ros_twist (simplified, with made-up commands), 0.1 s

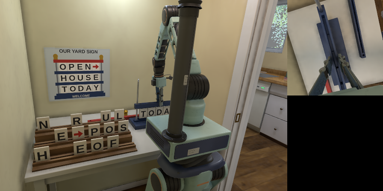R 486 -112 154, 0 -13 -99, -100 -1 0, 24. Base. Camera -571 482 572, 87 -39 -30, -39 -92 6

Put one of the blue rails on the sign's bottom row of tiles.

twist: {linear: {x: 0.001, y: 0.000, z: -0.028}, angular: {x: 0.00, y: 0.00, z: 0.00}}
gripper: {position: 0.000}
cmd_vel: {linear: {x: 0.000, y: 0.000}, angular: {z: 0.00}}
